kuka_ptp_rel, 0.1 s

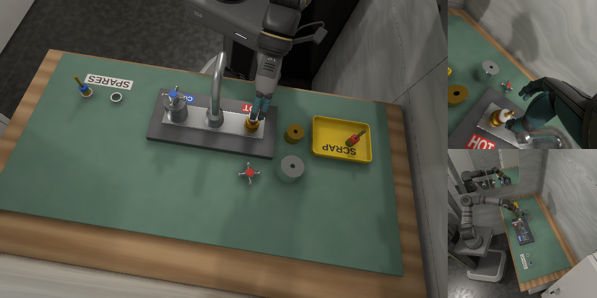R joints 72 -57 91 108 68 43 -15, 436 301 143, 2 1 -100, 97 23 2, 51, tips 13 7 104, 20 71 105, 5 71 105. Torso joints 482. Base. Camera 752 372 616, -35 -16 -92, -53 85 5

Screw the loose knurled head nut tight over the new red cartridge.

PTP_REL {A1 2.78, A2 -0.99, A3 2.87, A4 -5.02, A5 -1.12, A6 3.98, A7 2.07}
GRIP(51.1)
